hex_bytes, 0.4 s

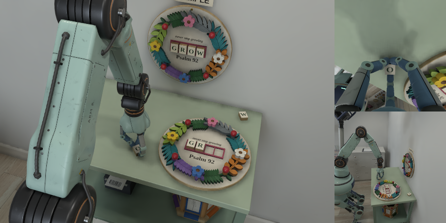R -75 793 712, 0 100 0, 100 0 -7, 23, tips 0 -9 147, 8 3 147, -36 21 147. Base. Camera 812, 3 67 74, 100 -4 0

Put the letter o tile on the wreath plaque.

80481D79980080081CF108008247E98077ED7F7800800800800800800
